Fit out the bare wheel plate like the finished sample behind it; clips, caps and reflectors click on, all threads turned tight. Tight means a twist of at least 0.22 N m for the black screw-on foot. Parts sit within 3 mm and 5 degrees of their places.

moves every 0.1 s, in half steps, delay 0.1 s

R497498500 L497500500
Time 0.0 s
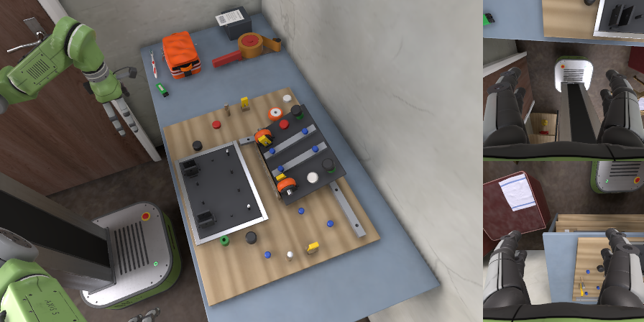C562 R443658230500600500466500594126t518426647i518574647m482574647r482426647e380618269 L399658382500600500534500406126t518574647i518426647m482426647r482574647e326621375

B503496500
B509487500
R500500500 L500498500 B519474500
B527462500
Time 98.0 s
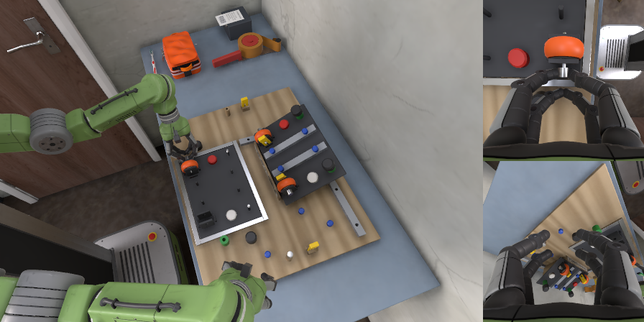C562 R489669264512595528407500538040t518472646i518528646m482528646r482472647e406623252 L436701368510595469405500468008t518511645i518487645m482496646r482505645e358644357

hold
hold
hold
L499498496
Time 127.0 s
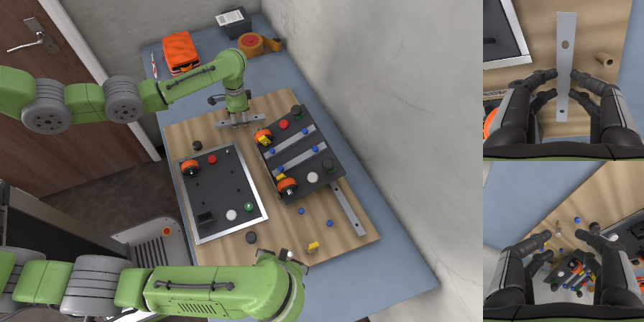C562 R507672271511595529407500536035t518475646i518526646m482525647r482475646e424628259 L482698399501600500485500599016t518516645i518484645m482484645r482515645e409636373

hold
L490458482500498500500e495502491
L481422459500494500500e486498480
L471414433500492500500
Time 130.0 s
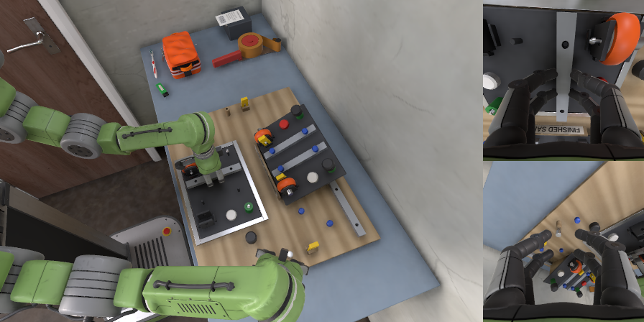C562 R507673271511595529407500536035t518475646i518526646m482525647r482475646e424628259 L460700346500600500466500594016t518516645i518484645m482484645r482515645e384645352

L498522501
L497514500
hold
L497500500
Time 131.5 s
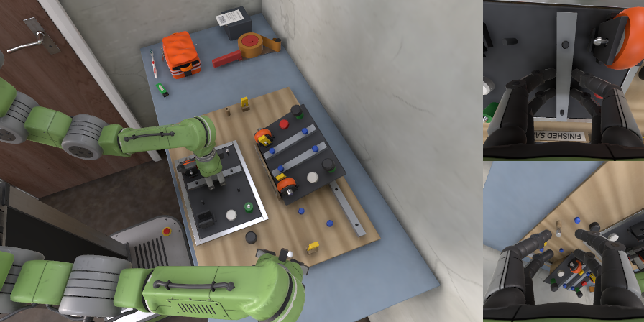C562 R507673271511595529407500536035t518475646i518526646m482525647r482475646e424628259 L461704347500600500466500594024t518520646i518481646m482480646r482519646e383646352

Lt500502501m500498501r500503501
Lt500502501i500497501m500498501r500503501
hold
Lt500501500m500499500
Lm500499500
hold
R497498503500504500500t500501500i500498500m500499500r500501500 L497494503i500499500r500501500
R496498508497528505500t500504499i500494499m500493499r500506499 L497470513500504497500
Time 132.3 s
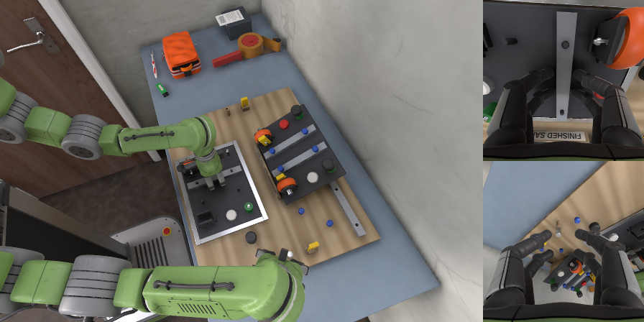C562 R507673271512595529407500537034t518475646i518525646m482525647r482475646e424628259 L460704347500600500466500594030t518523646i518477647m482477647r482523647e383646352

R496500517493552511500t500501500i500499500m500499500r500501500e495504512 L496446529499512496500
R494514524492568515500e494508518 L493436560499526490500
R493530526490574516500e497508518 L490444591500538487500
R493542526491578518500e501504520 L490452610498542486500
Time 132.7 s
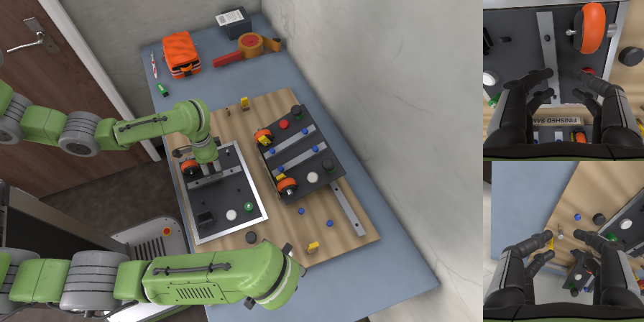C562 R507675274513597520426496568031t518476646i518523646m482523646r482477646e423628261 L460694355505600499478502598031t518523646i518476647m482477647r482523647e382645354

R495546525490578516500e505502519 L491458614498540486500
R496550527490576516500e511502519 L494458614500540487500
R496552527492576515500 L491460614501540486500
R495556525492576515500 L491460614501538486500
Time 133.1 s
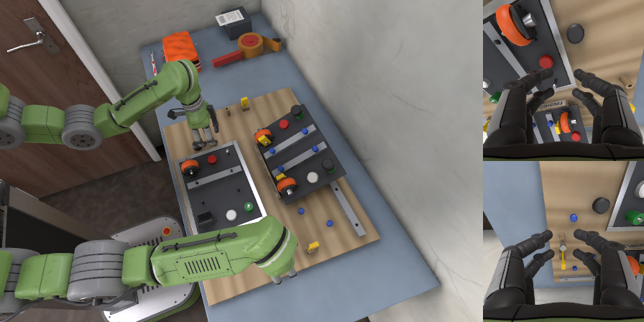C562 R506686280507600506479495598032t518476646i518524646m482524647r482476646e425629266 L459684381515599494511504599031t518523646i518476647m482477647r482523647e379646362

R495558522492572515500 L491462614501538486500
R497554518493554511500 L491462614500538487500
R497544513497532505500 L491464614498538486500
R497526505 L491464611500538487500
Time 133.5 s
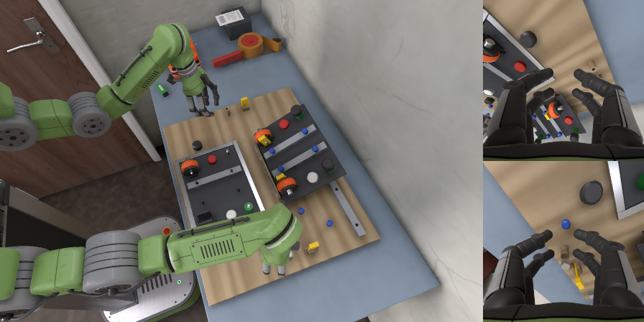C562 R505696283501600500516500599032t518476646i518524646m482524647r482476646e429629268 L458677401522597489534503594031t518523646i518476647m482477647r482523647e382644369

R497508500500504500500 L492466603501534486500
L494476565501520492500
L495490525502508496500
L497496500
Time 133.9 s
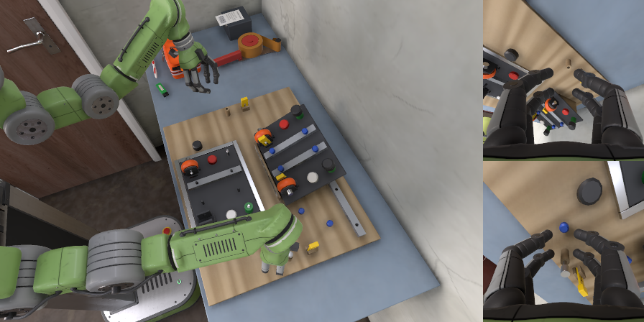C562 R505699283500600500520500598032t518476646i518524646m482524647r482476646e429630269 L457672419526595483552501585031t518523646i518476647m482477647r482523647e386639381

R499498498
L499498496
hold
hold
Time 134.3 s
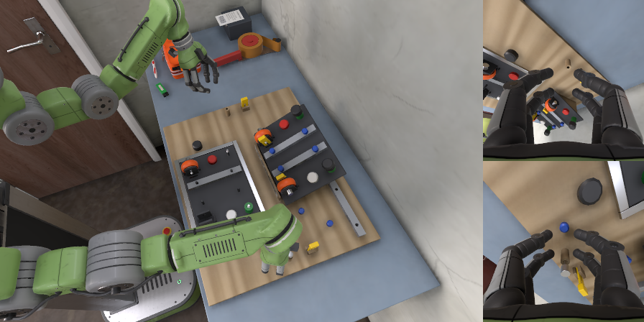C562 R505699283500600500520500598032t518476646i518524646m482524647r482476646e429630269 L457672418527595484552500585031t518523646i518476647m482477647r482523647e386639381

hold
hold
R500498500 L500500497
hold
hold
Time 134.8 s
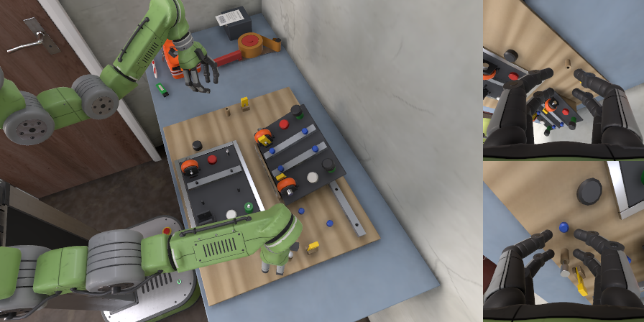C562 R505698284500600500520500598032t518476646i518524646m482524647r482476646e430630269 L457672418527595484552500585031t518523646i518476647m482477647r482523647e386639381

hold
R497516500t500502500i500498500m500497500r500502500 L496498498
R497534500502500499500t500501500
R497540500t500505499i500492498m500492498r500507498
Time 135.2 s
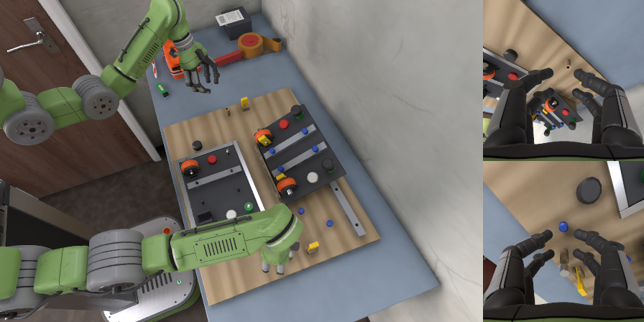C562 R505701284500600500520500598030t518477646i518523646m482523647r482477646e430631269 L457672418527595484552500585031t518523646i518476647m482477647r482523647e386639381

R498530501t500503500i500497500m500498500r500503500
R498516501500500500500t500504499i500495499m500495499r500504499
Rt500500501i500501501m500502501r500499501
Rt500502499i500496499m500496499r500503499
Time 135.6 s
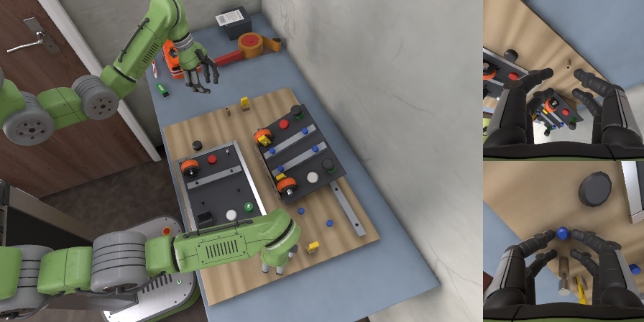C562 R505706284500600500520500598021t518481646i518518646m482518646r482481645e430632269 L457672418527595484552500585031t518523646i518476647m482477647r482523647e386639381

Rt500507498i500491497m500490497r500509497
Rt500511496i500485494m500484494r500515495
hold
Rt500509497i500488496m500492497r500508498
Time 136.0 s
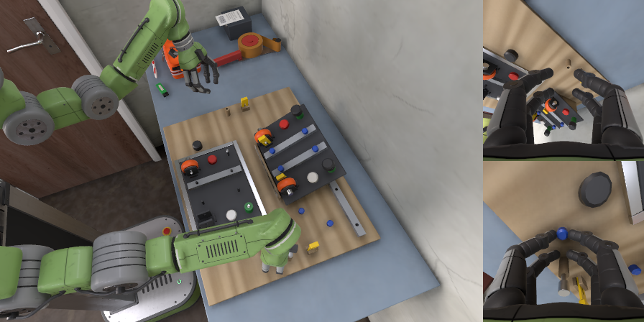C562 R505706284500600500520500598014t518484645i518514644m482509643r482489643e430633269 L457672418527595484552500585031t518523646i518476647m482477647r482523647e386639381

Rt500509497
Ri500488496
Rt500510497i500487495m500495498r500505498
Rr500506498
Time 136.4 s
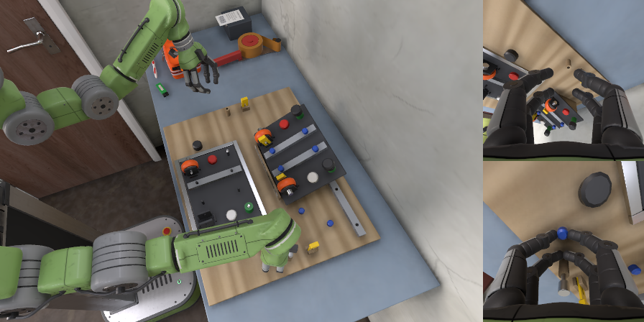C562 R505706284500600500520500598013t518485645i518514645m482506642r482493642e430633269 L457672418527595484552500585031t518523646i518476647m482477647r482523647e386639381

R499498498
R499492498
R499482498
R499466498
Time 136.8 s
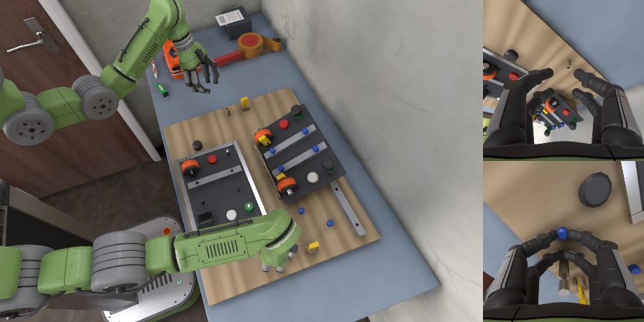C562 R505706284500600500520500598013t518485646i518514645m482506642r482493643e430632269 L457672418527595484552500585031t518523646i518476647m482477647r482523647e386639381

R499460498
R497470500
hold
hold
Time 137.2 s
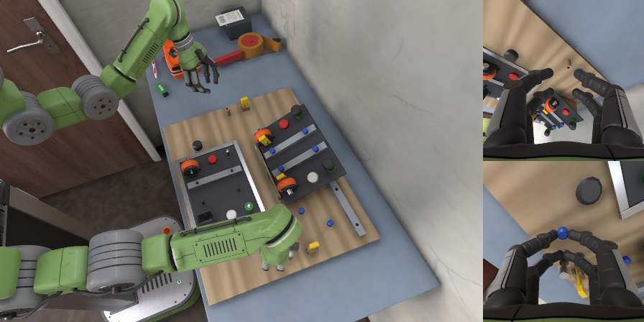C562 R505699284500600500520500598013t518485646i518514645m482506642r482493643e429630269 L457672418527595484552500585031t518523646i518476647m482477647r482523647e386639381

hold
R477470519500504500500
R453442544500508500500
R432444565500510500500
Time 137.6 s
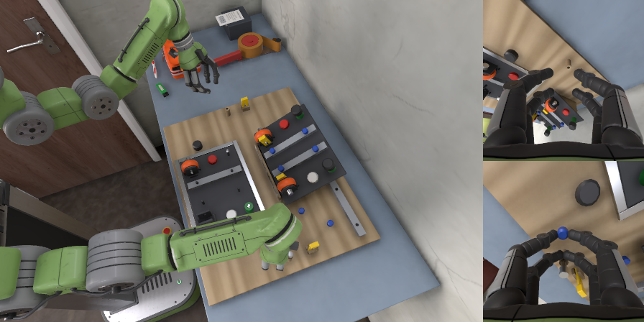C562 R504697285500600500521500598013t518485646i518514645m482506642r482493643e428629269 L458672418527595484552500585031t518523646i518476647m482477647r482523647e386639381

R419468578501512502500
R413488583501512502500
R414496585501512502500
R416502583501510502500
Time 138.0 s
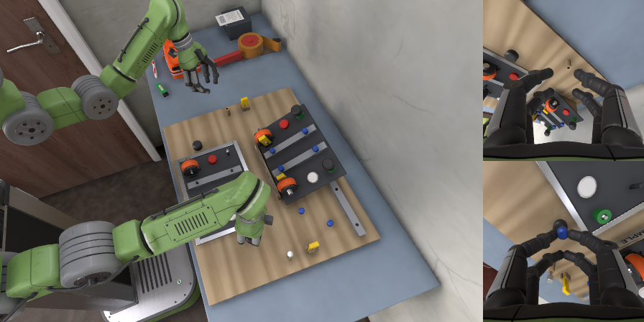C562 R489689300501600500528499596013t518485646i518514645m482506642r482493643e417626272 L457672418527595484552500585031t518523646i518476647m482477647r482523647e386639381

R414506585501510502500
R413508583501510502500 L499498498
R412510581501512502500
R413512583501512502500
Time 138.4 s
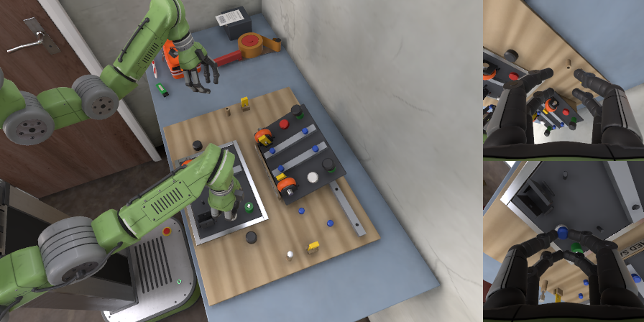C562 R473690318501600500535499594013t518485646i518514645m482506642r482493643e408627274 L457672418527595484552500585031t518523646i518476647m482477647r482523647e386639381

R416516580501510502500
R427518571501510502500
R439520558501508502500
R460520539501506502500
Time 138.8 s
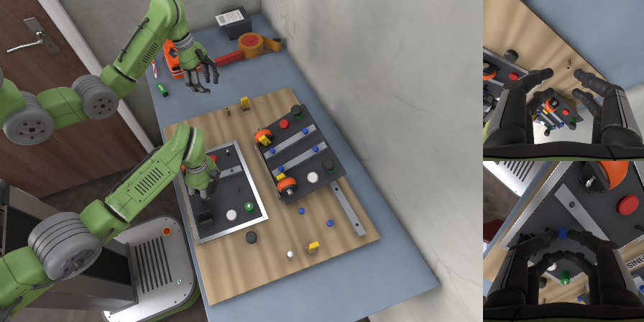C562 R456694334501600500542500591013t518485646i518514645m482506642r482493643e404629277 L457672418527595484552500585031t518523646i518476647m482477647r482523647e386639381

R475518521
R488512507
hold
hold
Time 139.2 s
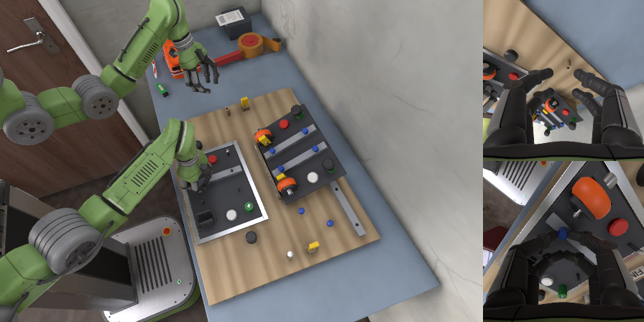C562 R451697340500600500545500589013t518485646i518514645m482506642r482493643e403629279 L457672418527595484552500585031t518523646i518476647m482477647r482523647e386639381

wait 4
R500498497
hold
hold
hold
R500504497
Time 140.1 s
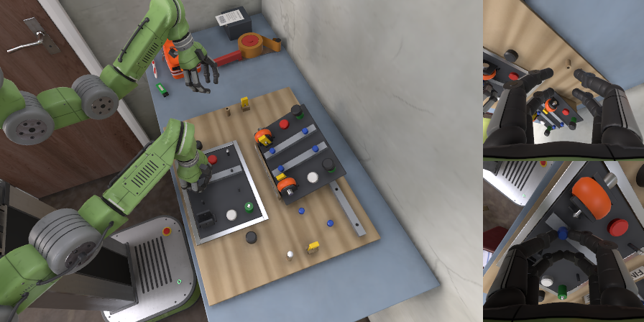C562 R451697340500600500545500589013t518485646i518514645m482506642r482493643e403629279 L457672418527595484552500585031t518523646i518476647m482477647r482523647e386639381

R500508497
R500512497e501518502 Le501498502
R500512497e501520502 Le501496502
R500508497e501512502
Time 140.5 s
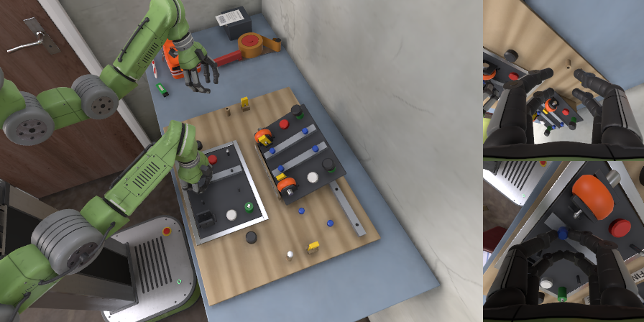C562 R451699340500600500545500589013t518485646i518514645m482506642r482493643e403631279 L457672418527595484552500585031t518523646i518476647m482477647r482523647e386639381

Re501502502
hold
hold
Rt500505498i500493498m500497499r500503499
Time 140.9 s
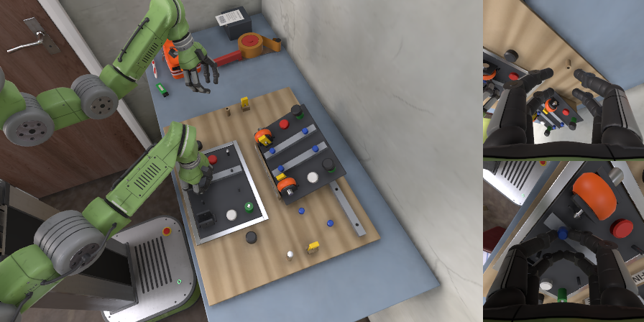C562 R451700340500600500545500589013t518485646i518514645m482506642r482493643e403632279 L457672418527595484552500585031t518523646i518476647m482477647r482523647e386639381

Rt501500500i500499500m500499500r500501500
Rt500499500i500501500m500501500r500499500
Rt500498500i500501500m500502500r500498500
Rt500498500i500502500m500502500r500498500
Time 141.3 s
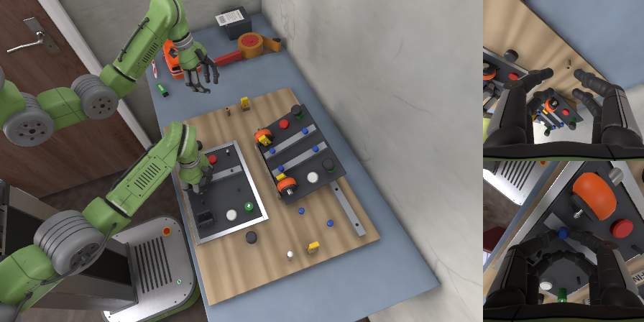C562 R451700340500600500545500589018t519482646i518516646m482508643r482491643e403632279 L457672418527595484552500585031t518523646i518476647m482477647r482523647e386639381

Rt500497500i500503500m500503500r500497500
Rt500498500
Rm500508502r500493502
Ri500502501m500509503r500492503
Rt500499501i500502501m500509503r500492503
R499490498i500502501r500494502
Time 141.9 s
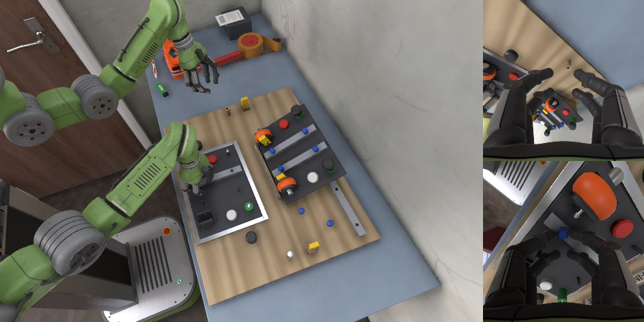C562 R451700340500600500545500589023t519480646i518519646m482516645r482484645e403632279 L457672418527595484552500585031t518523646i518476647m482477647r482523647e386639381

R497470497m500503501
R497464497t500505500i500495500m500497501r500504500
Rt500506500i500495500
Rt500506500i500495500m500495500r500505500
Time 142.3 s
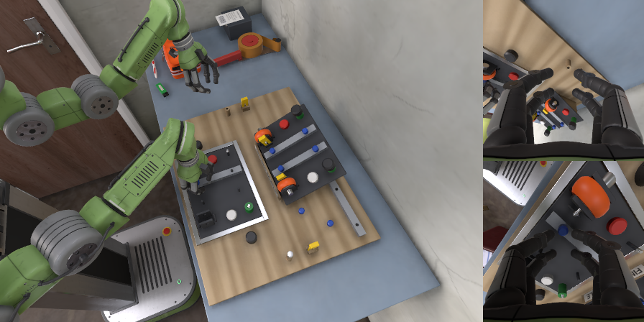C562 R451696340500600501545499589023t519481647i518519647m482519646r482481647e403631279 L457672418527595484552500585031t518523646i518476647m482477647r482523647e386639381

R499500498t500505500i500495500m500495500r500505500
Rt500506500i500495500m500495500r500505500
Rt500506500i500495500m500495500r500505500
R499500498t500506500i500495500m500495500r500505500
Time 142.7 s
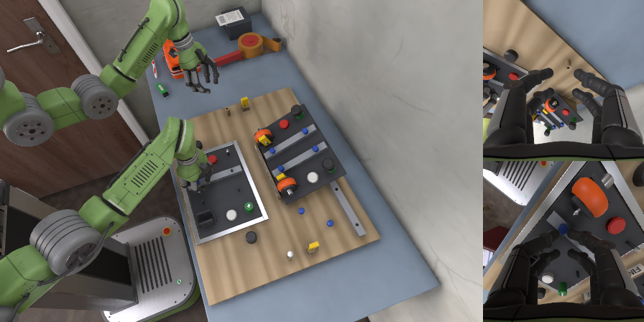C562 R451695340500600500545500589008t519489647i518513647m482513647r482487647e403630279 L457672418527595484552500585031t518523646i518476647m482477647r482523647e386639381

Rt500505500i500495500m500495500r500505500
R499500498i500495500m500495500r500505500
R499500498t500502499i500498499m500498499r500502499
R499504498t500514493i500481491m500482491r500517491
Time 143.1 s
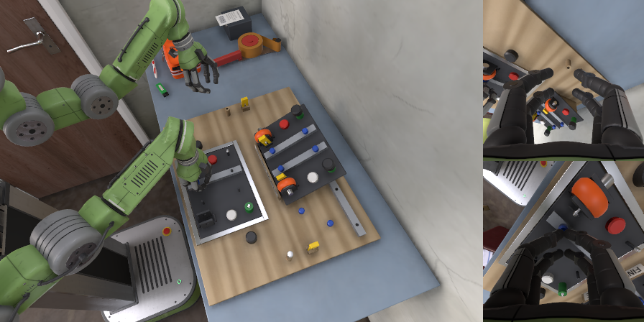C562 R451695340500600500545500589000t519494647i518508647m482508647r482493647e403630279 L457672418527595484552500585031t518523646i518476647m482477647r482523647e386639381

R499508498t500509496i500488495m500489495r500511495
R497512497t500504499i500494498m500496499r500504499
R497518497i500495498m500497499
R498526494t500519489i500472483m500474484r500526484
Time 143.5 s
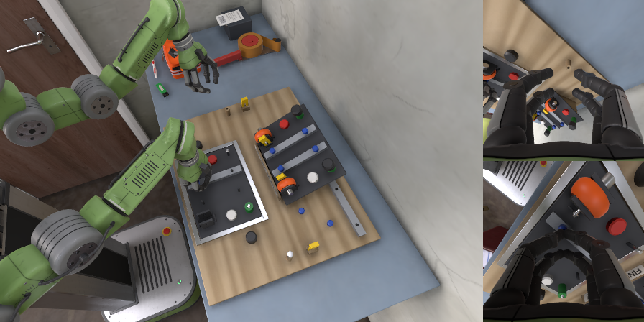C562 R451696340500600501545499590000t519496646i518508647m482506646r482494646e403631279 L457672418527595484552500585031t518523646i518476647m482477647r482523647e386639381

R498534494t500527482i500461472m500463473r500537473
R498540494t500524486i500464476m500467478r500533478
R496540493t500518490i500470482m500473484r500527484
R496540493496500501500t500514493i500476487m500479488r500521488
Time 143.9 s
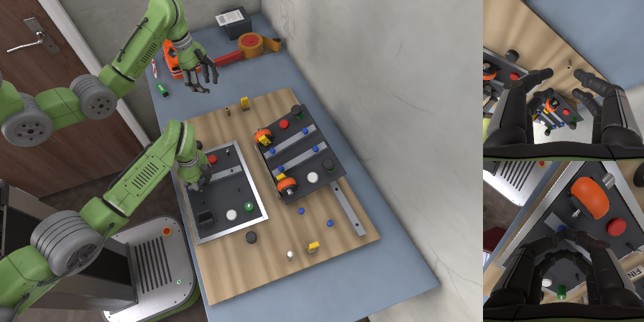C562 R451697340500600502544498590000t519499644i518508646m482505645r482496645e403632279 L457672418527595484552499585031t518523646i518476647m482477647r482523647e386639381

Rt500509496i500481491m500484492r500515492
Rt500505499i500487495m500491496r500509496
Rt500503500i500489496m500493497r500507497
hold
R496530493
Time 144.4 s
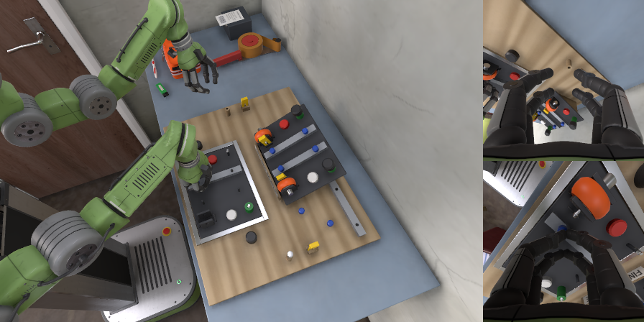C562 R451698340499600502544498590000t519499643i518510647m482506646r482495646e404632279 L457672418527595484552499585031t518523646i518476647m482477647r482523647e386639381

R498514494e496514498
R499498496
R497484497
R497478497i500487495m500491496r500509496
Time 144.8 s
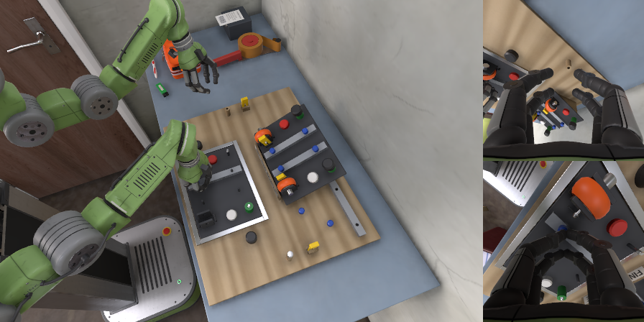C562 R451697340499600501544499590000t519499645i518510647m482506646r482494646e403633279 L457672418527595484552500585031t518523646i518476647m482477647r482523647e386640381

Rt500506497i500487494m500490495r500510495
Rt500507497i500486494m500488495r500511495
Rt500508496i500484493m500487494r500512494
Rt500509495i500483492m500486493r500514493
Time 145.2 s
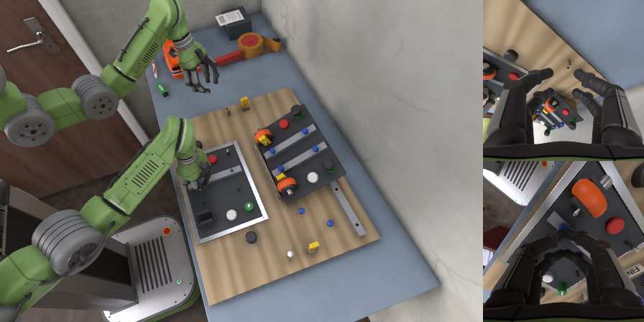C562 R451694340500600500544500590000t519497646i518508647m482506646r482495646e403631279 L457672418527595484552500585031t518523646i518476647m482477647r482523647e386639381

Rt500510495i500482492m500485493r500515493
Rt500504498i500491496m500494497r500506497
R497502497t500501499i500494497m500497498r500503498
R497510497i500495497
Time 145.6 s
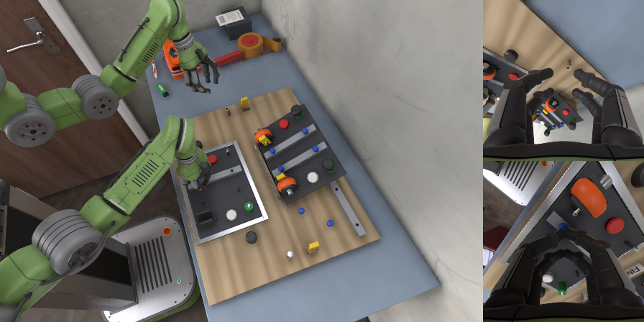C562 R451695340500600500544500590000t519497646i518508647m482506646r482495646e403631279 L458672418527595484552500585031t518523646i518476647m482477647r482523647e386639381

R497518497r500503499
R499524498i500495498r500503499
R499526498
R498534494t500506498i500492497m500493497r500507497
